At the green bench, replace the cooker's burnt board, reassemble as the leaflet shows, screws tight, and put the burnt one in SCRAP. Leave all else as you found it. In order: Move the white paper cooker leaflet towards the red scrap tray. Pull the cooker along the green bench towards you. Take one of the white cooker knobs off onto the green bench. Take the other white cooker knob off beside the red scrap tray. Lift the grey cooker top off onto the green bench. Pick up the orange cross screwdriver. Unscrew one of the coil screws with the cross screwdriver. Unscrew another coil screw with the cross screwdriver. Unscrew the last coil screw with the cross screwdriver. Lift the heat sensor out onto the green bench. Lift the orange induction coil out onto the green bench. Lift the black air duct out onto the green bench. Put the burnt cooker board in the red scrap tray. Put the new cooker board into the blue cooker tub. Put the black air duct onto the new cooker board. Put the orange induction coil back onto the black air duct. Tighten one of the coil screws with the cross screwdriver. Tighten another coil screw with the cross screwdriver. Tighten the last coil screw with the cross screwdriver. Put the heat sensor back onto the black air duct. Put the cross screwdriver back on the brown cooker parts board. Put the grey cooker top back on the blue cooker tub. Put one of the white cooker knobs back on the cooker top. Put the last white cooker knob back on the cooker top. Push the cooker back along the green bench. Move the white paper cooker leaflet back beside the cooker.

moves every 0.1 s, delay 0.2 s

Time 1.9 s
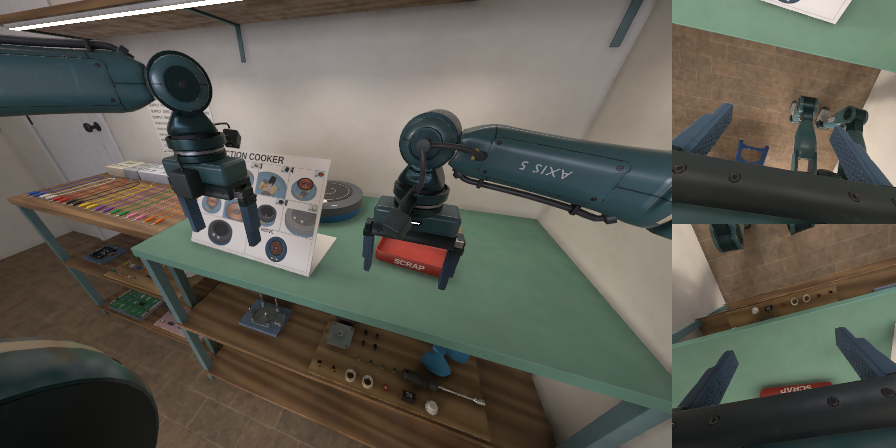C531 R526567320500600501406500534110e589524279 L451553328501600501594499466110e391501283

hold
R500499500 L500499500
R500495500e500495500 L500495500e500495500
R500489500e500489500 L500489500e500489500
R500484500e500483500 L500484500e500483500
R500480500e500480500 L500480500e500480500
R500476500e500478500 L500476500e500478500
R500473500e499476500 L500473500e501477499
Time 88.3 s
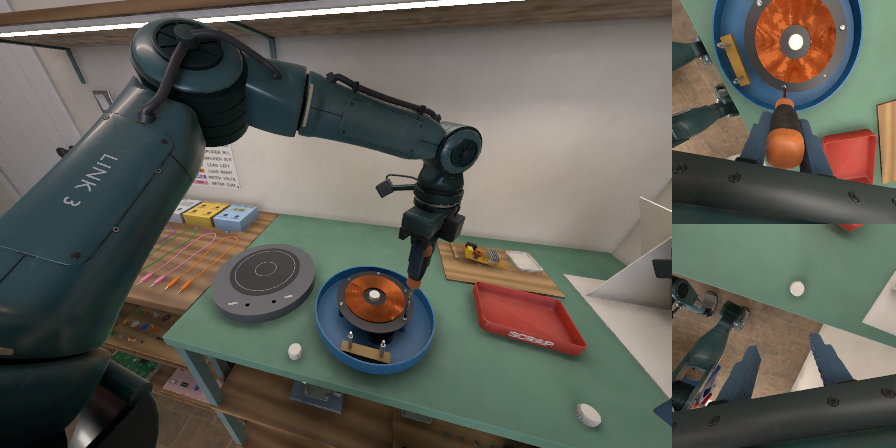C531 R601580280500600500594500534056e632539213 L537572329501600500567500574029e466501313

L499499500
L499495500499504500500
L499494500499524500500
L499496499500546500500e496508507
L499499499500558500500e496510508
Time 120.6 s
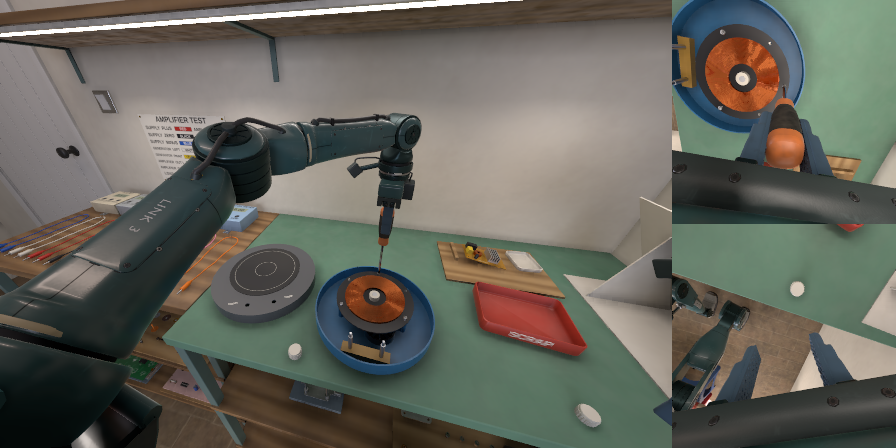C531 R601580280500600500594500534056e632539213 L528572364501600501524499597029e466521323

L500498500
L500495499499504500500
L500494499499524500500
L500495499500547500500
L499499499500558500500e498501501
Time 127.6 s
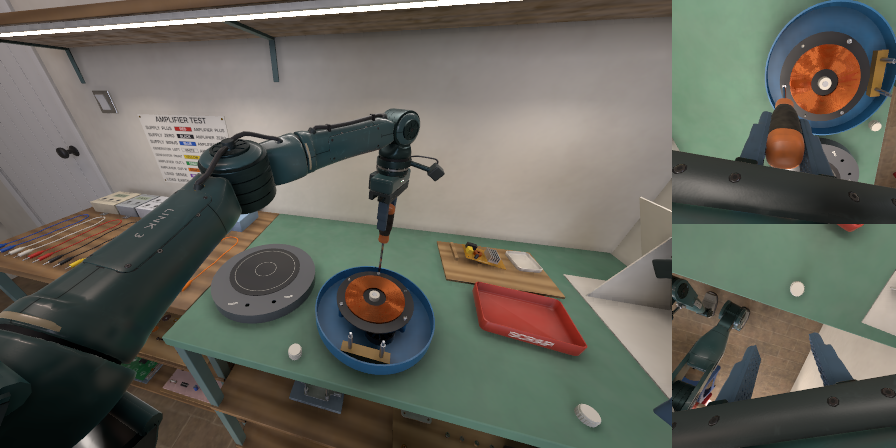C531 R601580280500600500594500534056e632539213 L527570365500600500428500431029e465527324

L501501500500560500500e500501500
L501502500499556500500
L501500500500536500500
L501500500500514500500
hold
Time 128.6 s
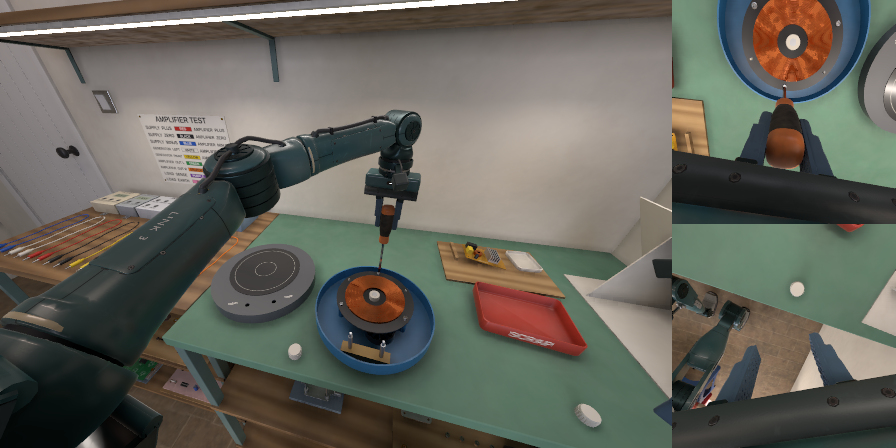C531 R601580280500600500594500534056e632539213 L528571365500600500405500532029e466528325

L499503500500454500500e499498500
L499502500500442500500
L499503500500440500500
L499502499500440500500e497497499
L498502499500439500500
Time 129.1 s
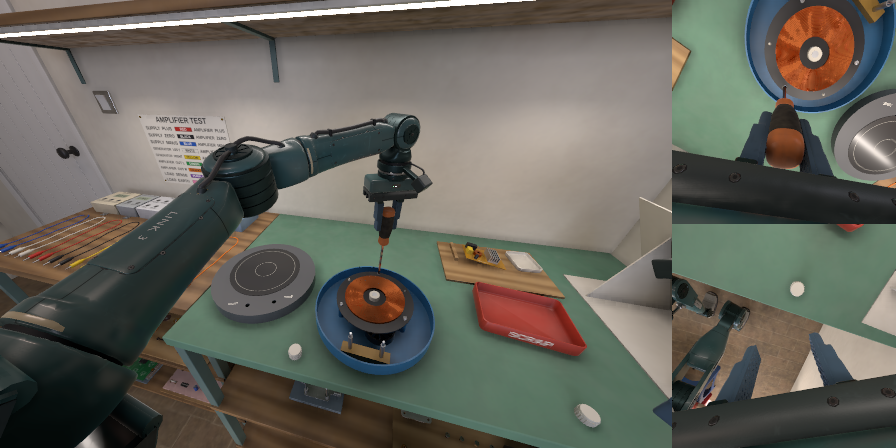C531 R601581280500600500594500534056e632539213 L527572365500600500409500458029e465528325

L499503499500439500500
L499503499500440500500
L499503498500439500500e498497500
L500503498500440500500
L500503498500439500500
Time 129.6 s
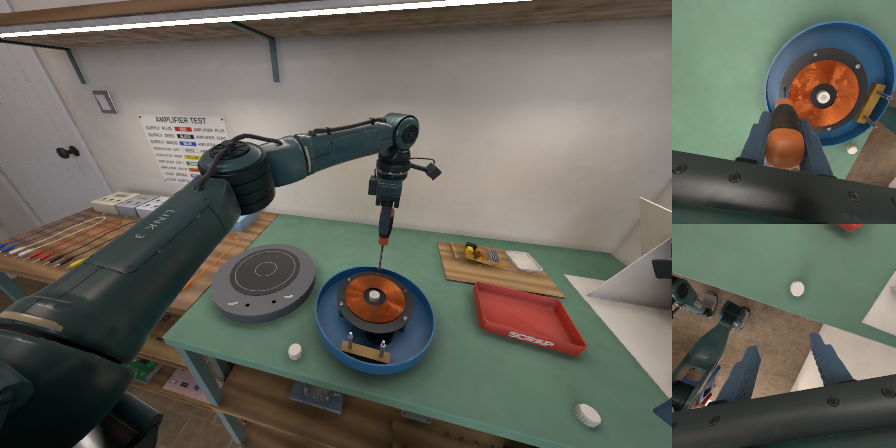C531 R601580280500600500594500534056e632539213 L527572365500600500496500400029e464527325

L501503498500440500500e500497499
L501503499500440500500
L501503499500439500500
L501503499500439500500e502497500
L501503499500439500500
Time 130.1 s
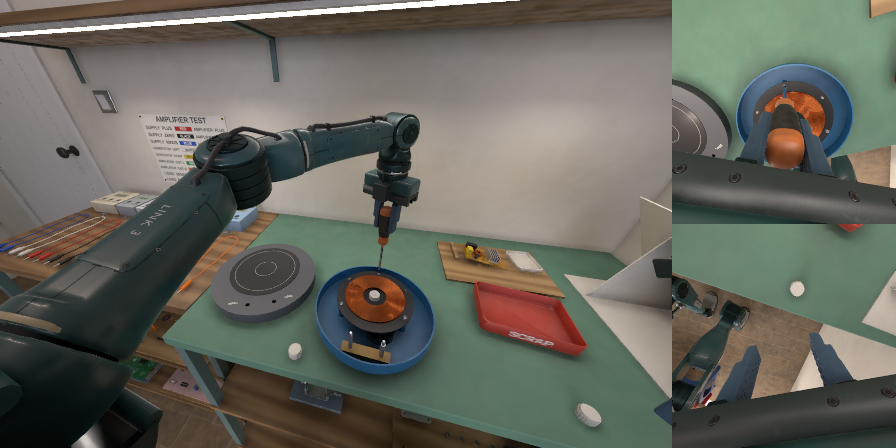C531 R601580280500600500594500534056e632539213 L527571364500600501581500441029e464525324

L501503500500440500500
L501503500500439500500e504496499
L501503500500439500500
L501503500500439500500
L501503500500440500500e503497499
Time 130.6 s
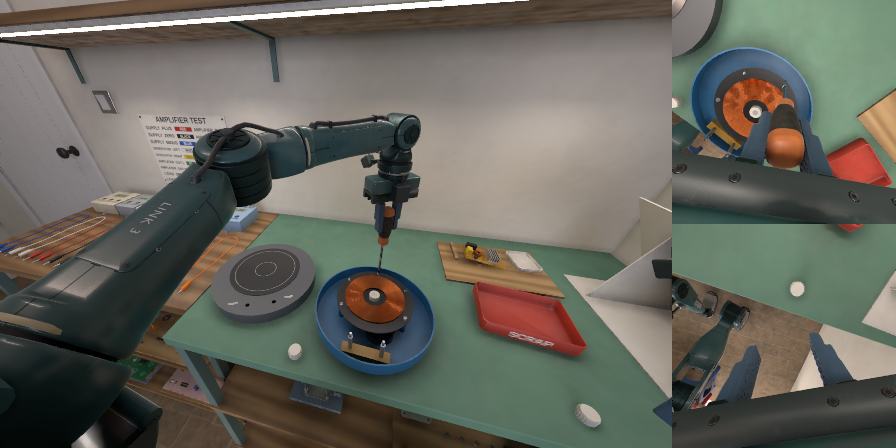C531 R601580280500600500594500534056e632539213 L528571364500600501584500554029e465523324

L501502501499444500500
L501499500499464500500
L500495500499489500500
L500494498500522500500
L500496498500546500500e500499500
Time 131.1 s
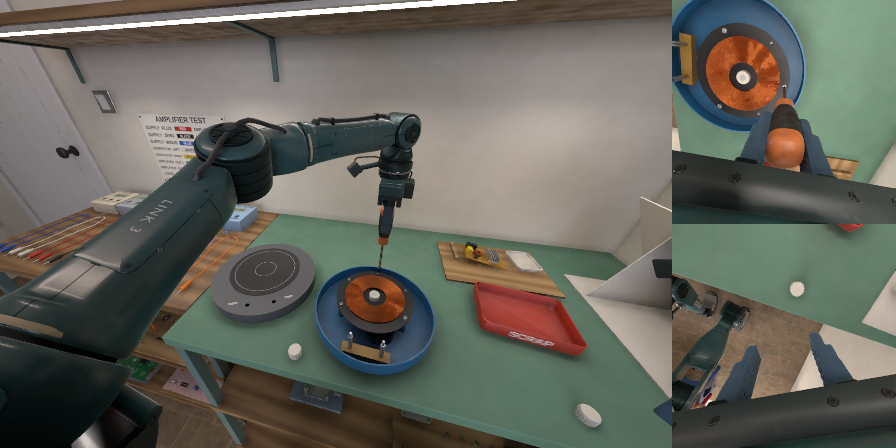C531 R601580280500600500594500534056e632539212 L528571364500600500526500597029e466521323

L499499499499558500500e500502501
L499499500499560500500
L498500500500560500500
L498500500500560500500e498502501
L498499500499560500500
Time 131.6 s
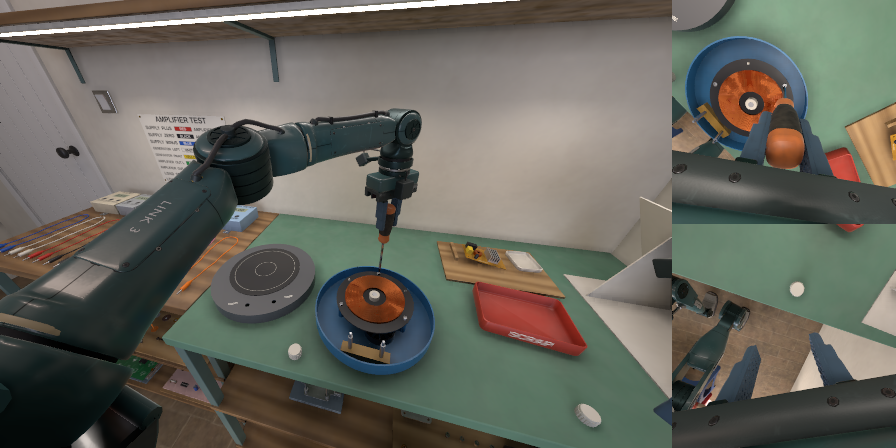C531 R601580280500600500594500534056e632539213 L528570364500600500594500534029e465523323

L499499500499560500500
L499500501500561500500e499502501
L499500501500560500500
L499499501500560500500
L499500501499560500500e500503501
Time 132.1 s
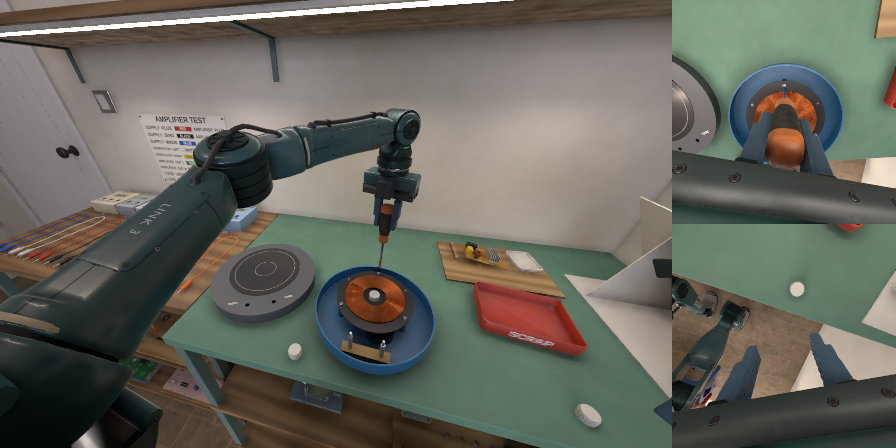C531 R601580280500600500594500534056e632539213 L527570364500600500580500441029e464524324

L500500502499561500500
L500500502500560500500
L501501501500561500500e501502500
L501500501500561500500
L501499501500561500500
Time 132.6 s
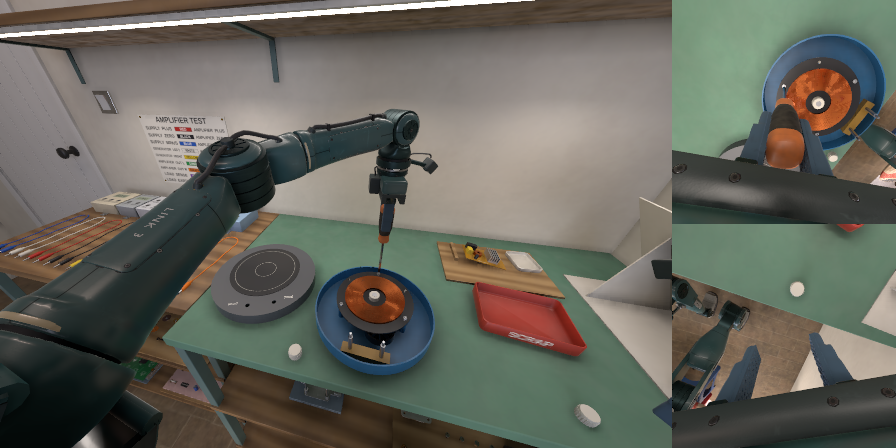C531 R601581280500600500594500534056e632539213 L527570365500600500474500403029e464526324

L501499501500560500500
L501500501499560500500e502501499
L502500500499560500500
L502501500500559500500
L501502500500557500500
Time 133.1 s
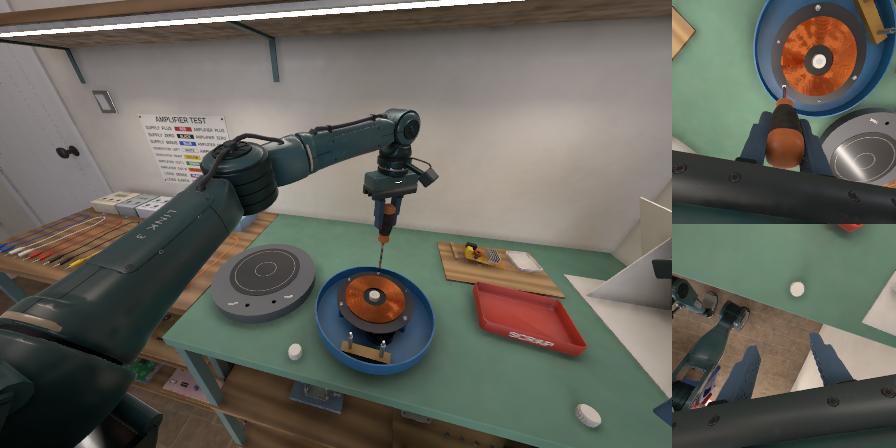C531 R601580280500600500594500534056e632539213 L527570365500600500402500478029e466527324

L500505500500537500500e499502501
L500506500500510500500e497500500
L500505500500478500500e499499500
L499502500500454500500e499499500
L499502500500442500500
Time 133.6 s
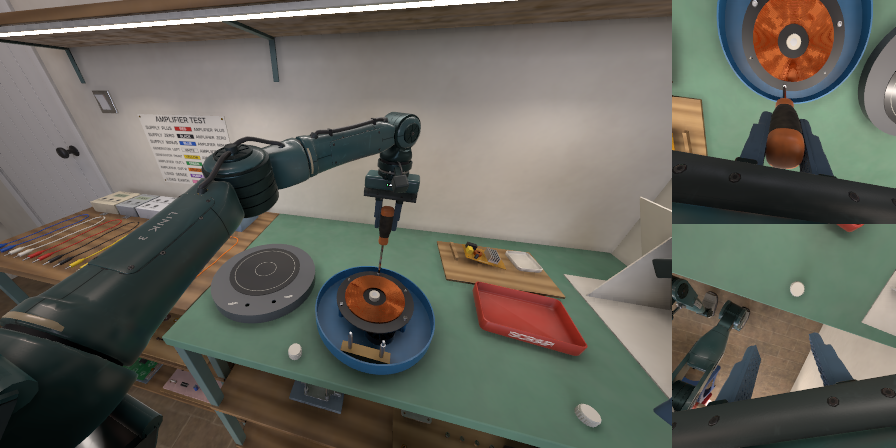C531 R601580280500600500594500534056e632539213 L528572365500600501404500527029e465528325

L499502500500439500500
L499502499500438500500e497498499
L499502499500439500500
L499503499500438500500
L499503499500439500500e498499500
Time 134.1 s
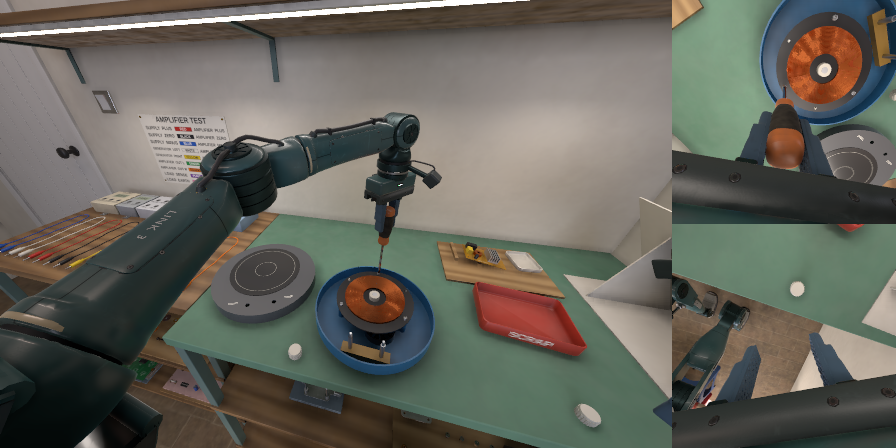C531 R601580280500600500594500534056e632539213 L527571365500600501435500424029e465527325

L499503498500438500500
L500503498500438500500
L500503498500438500500e498496499
L500503498500439500500
L501503499500439500500
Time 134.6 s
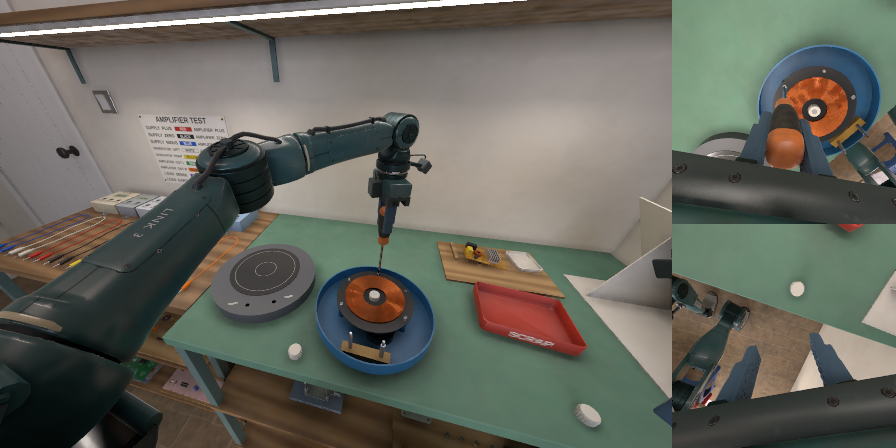C531 R601580280500600500594500534056e632539213 L527571364500600500539500408029e464526325

L501503499500439500500
L501503499500439500500e501496499
L501503499500439500500
L502503499500439500500
L502503500500439500500e502496498
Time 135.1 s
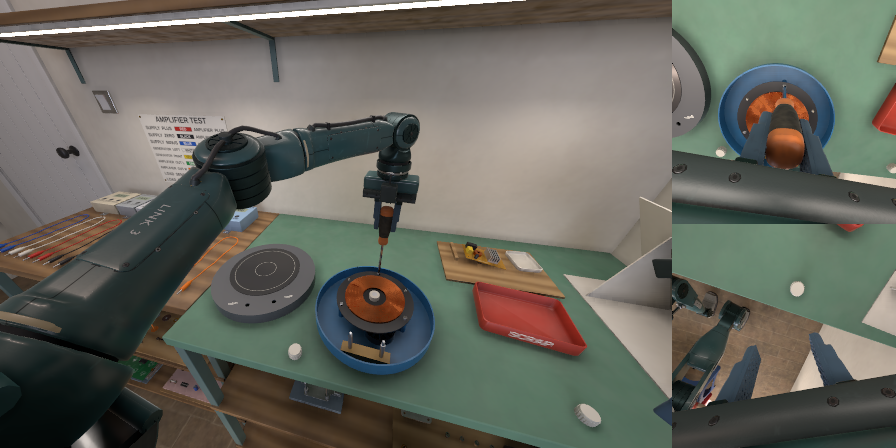C531 R601580280500600500594500534056e632539213 L527571364500600500600500491029e464524324

L501503500500439500500
L501503500500439500500
L501503501500439500500
L501503501499443500500e503497498
L501503500499463500500
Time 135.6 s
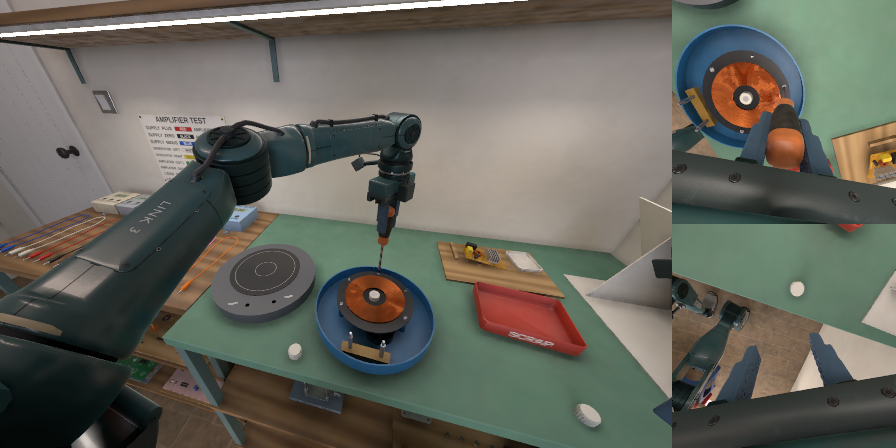C531 R601580280500600500594500534056e632539213 L528571364500600501553499585029e465522323

hold
hold
hold
L500499499
L500495499499504500500
L500494499499524500500
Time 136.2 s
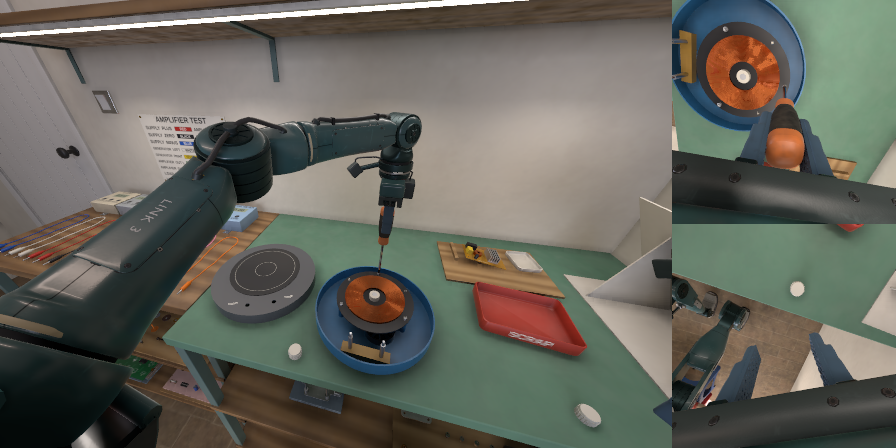C531 R601580280500600500594500534056e632539213 L528571364500600500524500597029e466521323

L500496499500546500500
L499499499500558500500e498502501
L498500499499559500500
L498499499499559500500
L499500500500560500500e499503502
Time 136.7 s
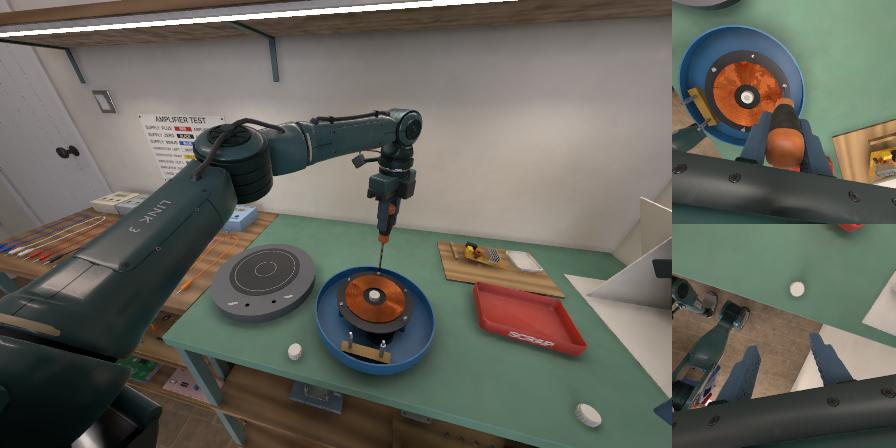C531 R601580280500600500594500534056e632539213 L528569364500600500585500553029e465522323

L499500501500561500500
L498500501500561500500
L498500501499560500500e499502501
L499499501499560500500
L500499501500560500500
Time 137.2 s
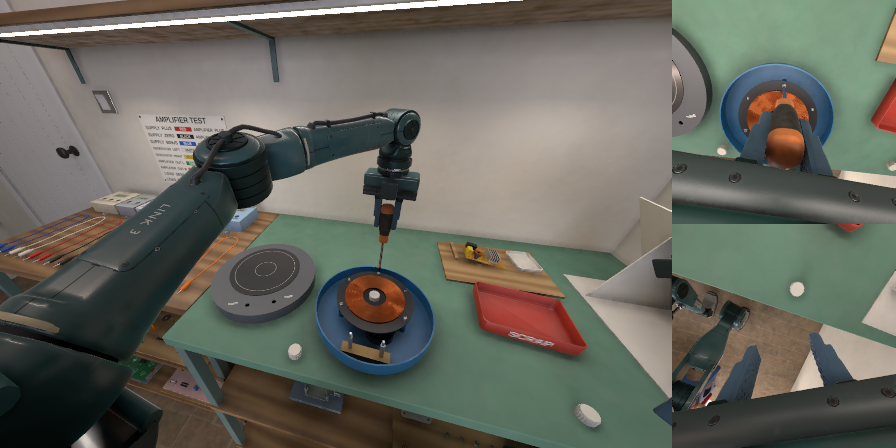C531 R601580280500600500594500534056e632539213 L527570364500600500587500450029e464524324

L500500501500560500500
L499500501500561500500e501501501
L500500501500560500500
L501499501500560500500
L501500502499560500500e502502499
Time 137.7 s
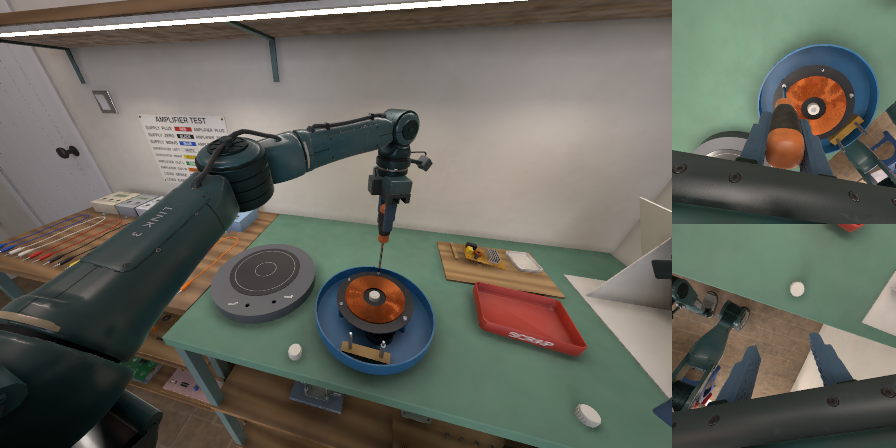C531 R601581280500600500594500534056e632539213 L527570365500600500495500400029e464526324

L501500501499561500500
L501500501500561500500
L501500501500561500500
L502500500500560500500e502500500
L502501500500560500500
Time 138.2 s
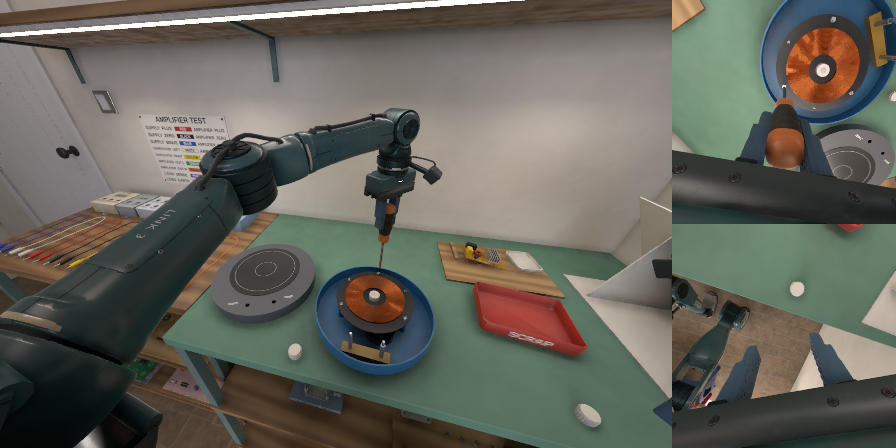C531 R601580280500600500594500534056e632539213 L527570365500600500409500458029e465528325

L501501500500556500500
L500505500499537500500
L500507500500511500500
L500505500500478500500e498498499
L499502500500453500500
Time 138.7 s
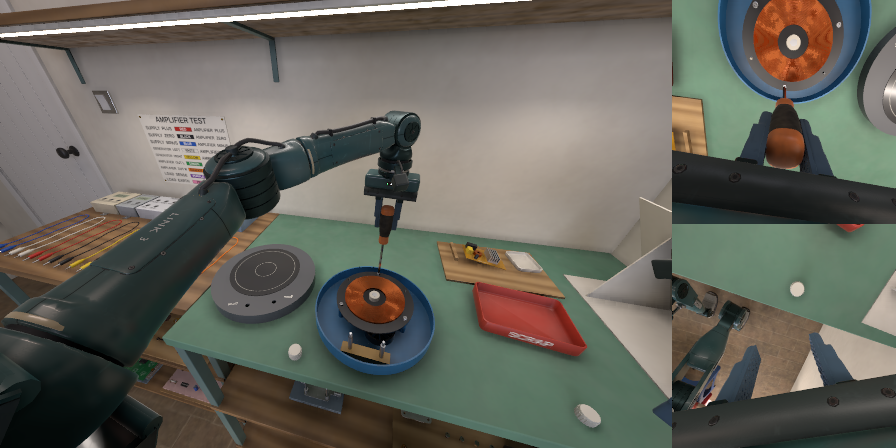C531 R601581280500600500594500534056e632539213 L528571365500600500405500531029e466529325

L499502500500442500500
L499502499500440500500
L499502499500438500500e498499500
L499502499500438500500
L499503499500438500500
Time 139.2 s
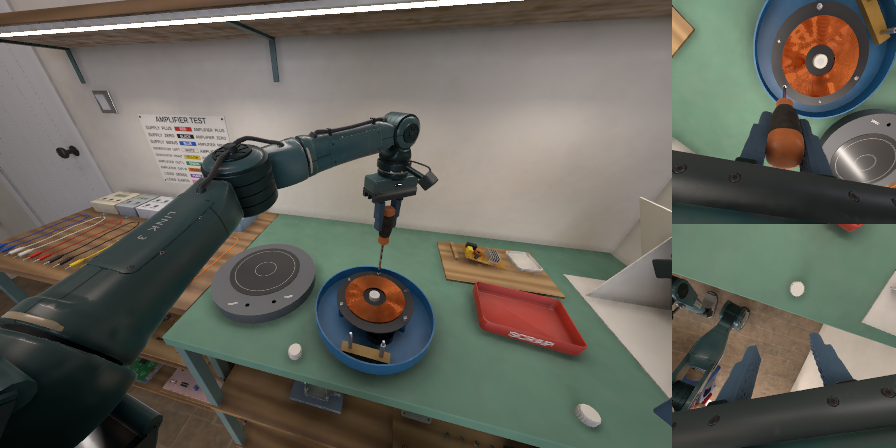C531 R601580280500600500594500534056e632539213 L527571365500600501420500440029e465528325

L499503499500439500500e497496499
L499503498500439500500
L500503498500439500500
L500503498500439500500
L500503499500439500500e500497499
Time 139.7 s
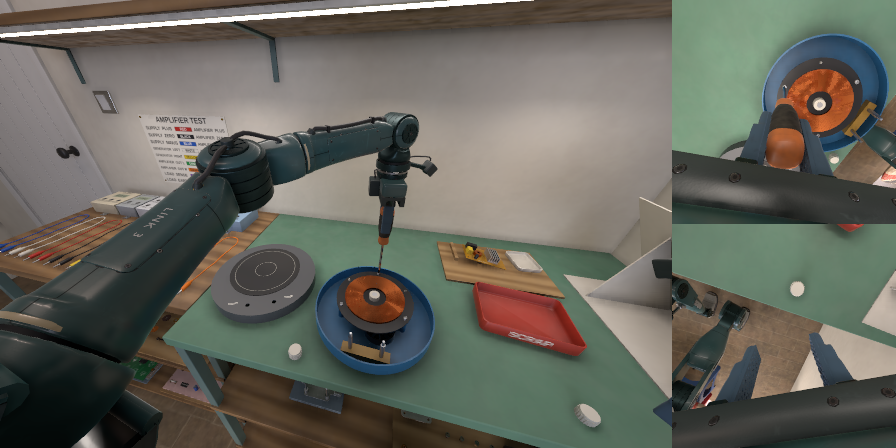C531 R601580280500600500594500534056e632539213 L527571365500600501507501400029e464526325

L501503499500439500500
L501503499500439500500
L501503499500438500500e501497500
L501503499500439500500
L502503499500439500500
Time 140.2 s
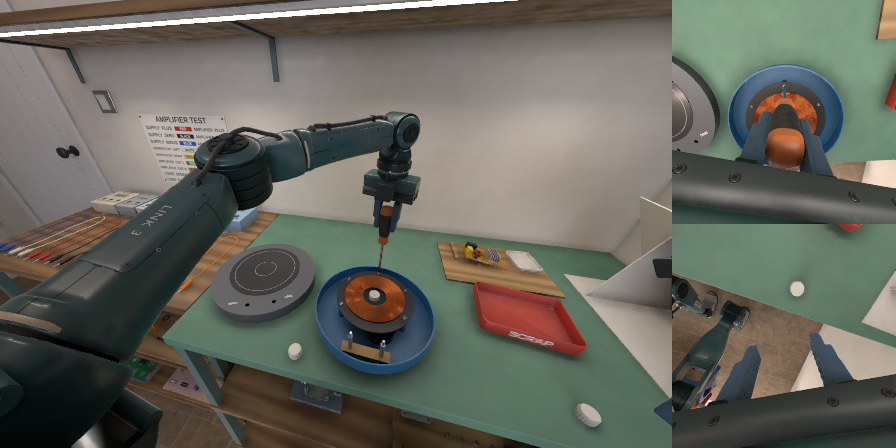C531 R601580280500600500594500534056e632539213 L527571364500600500595500470029e464525324

L502503499500439500500e501496498
L501503500500438500500
L501503500500439500500
L501503501500439500500
L501502501500443500500e503496498
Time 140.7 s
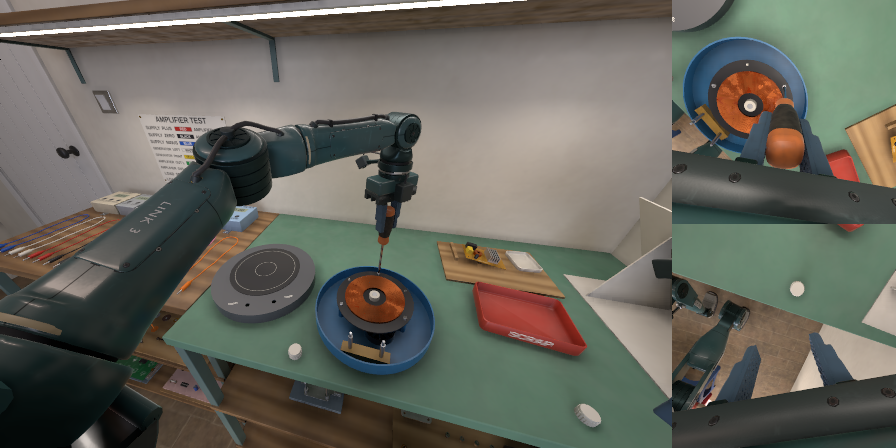C531 R601580280500600500594500534056e632539213 L528571364500600501578499563029e465523324

L501499500499463500500
L500495500499489500500
L500494499499521500500
L499495498500546500500
L499499499500558500500e498502501
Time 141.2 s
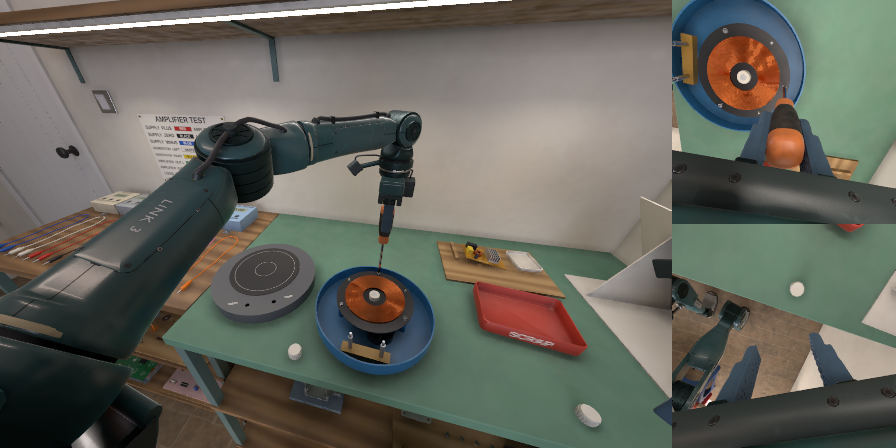C531 R601580280500600500594500534056e632539213 L528570364500600500537500593029e466521323

L499500500499560500500
L499499500499560500500
L498500499500561500500e497502502
L498500500500561500500
L498500501500560500500
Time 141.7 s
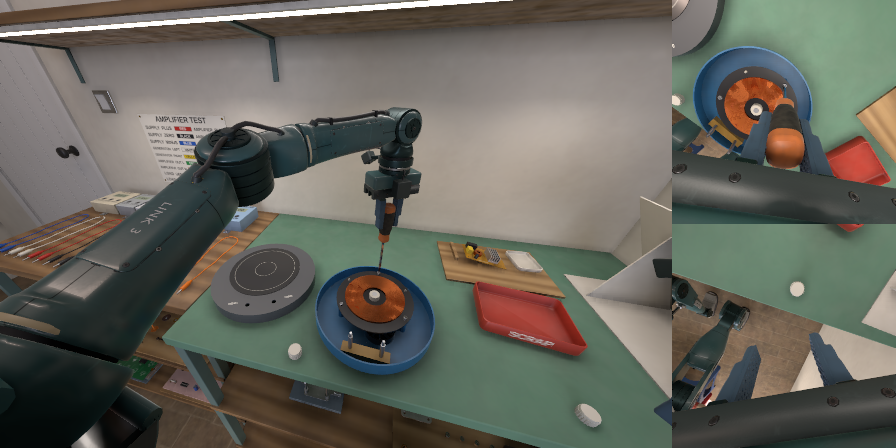C531 R601580280500600500594500534056e632539213 L528569364500600500599500512029e465523324

L499500501499560500500e500503501
L499500501499560500500
L499499501500560500500
L499500501500560500500e500502501
L500500501500560500500
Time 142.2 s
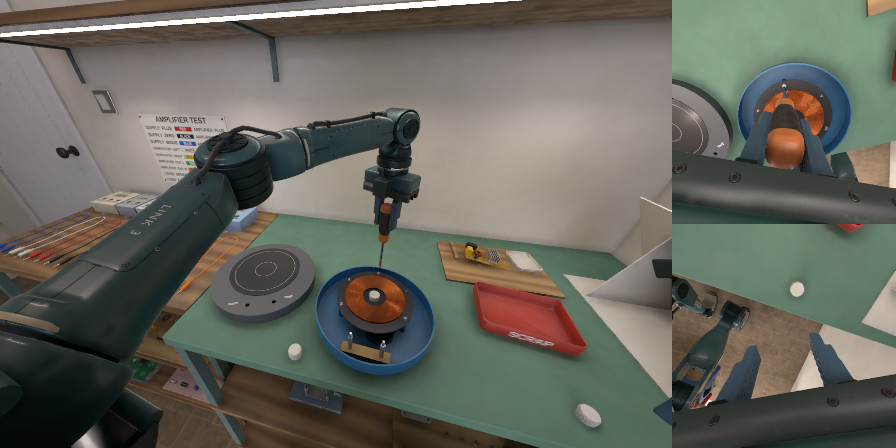C531 R601580280500600500594500534056e632539213 L527569364500600500557500418029e464525324

L501500501500560500500
L501500502499561500500e504502500
L501499502499561500500
L501499501500561500500
L501500501500560500500
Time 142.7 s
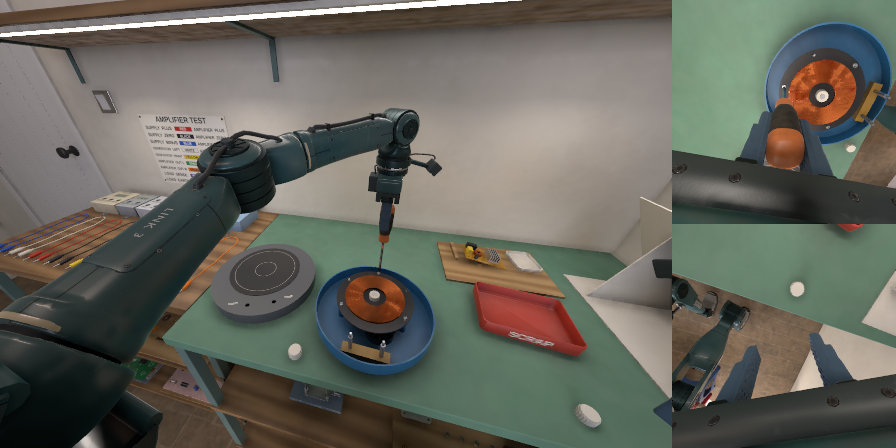C531 R601580280500600500594500534056e632539213 L527570365500600499454500411029e465526324

L501500501500561500500e500500499
L501500500500560500500
L501500499500560500500
L501502500499557500500
L501502500499537500500
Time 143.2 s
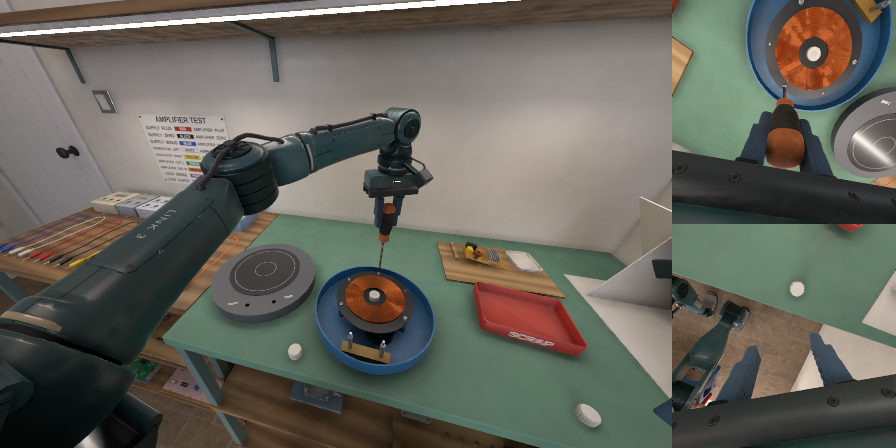C531 R601580280500600500594500534056e632539213 L528569365500600500400500500029e466528325

L501500500500514500500
hold
hold
L500503500
L500507500500496500500e498499500
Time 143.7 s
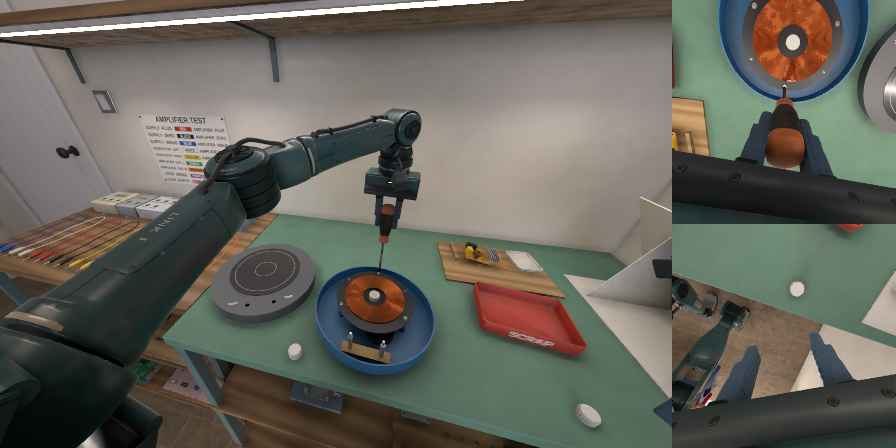C531 R601580280500600500594500534056e632539213 L528570365500600500405500532029e466529325

L499506500500476500500
L499502500500455500500
L499503500500444500500
L498503500500441500500e497498500
L498503499500440500500
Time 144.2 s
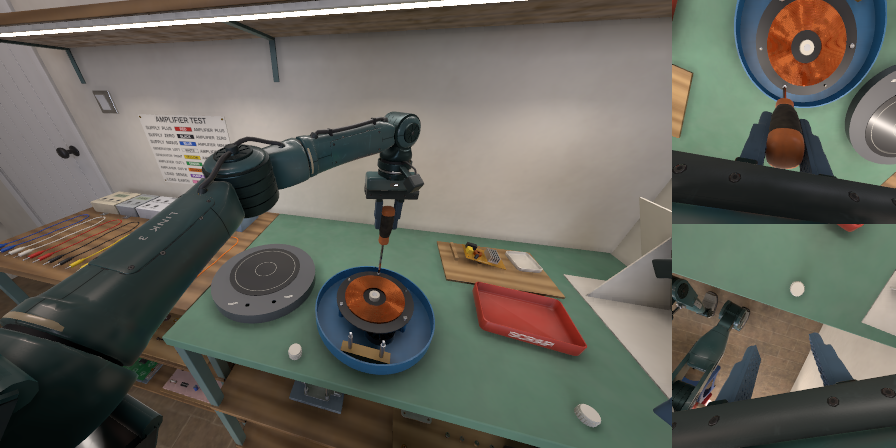C531 R601580280500600500594500534056e632539213 L528571365500600501402500479029e465528325

L499503499500439500500
L499503499500440500500e499498500
L499503499500440500500
L499503499500440500500
L500503499500440500500
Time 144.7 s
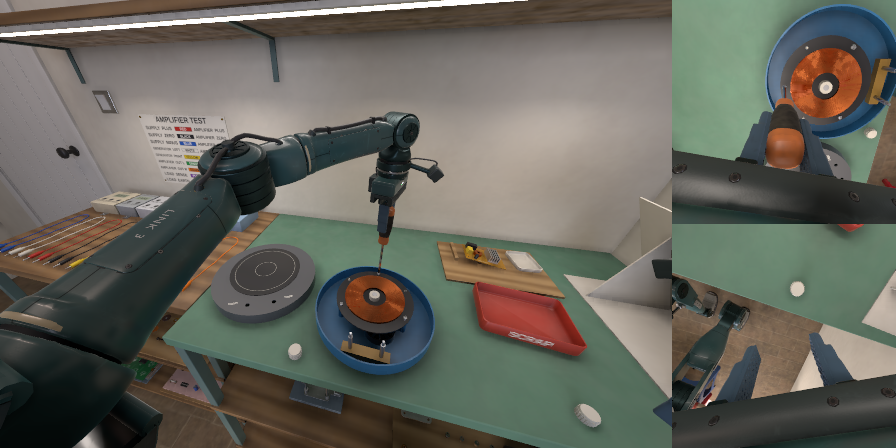C531 R601580280500600500594500534056e632539213 L527571365500600501471501404029e464527325

L500503499500440500500e500498500
L500503498500440500500
L500503498500440500500e500496500
L501503499500440500500
L501503499500440500500
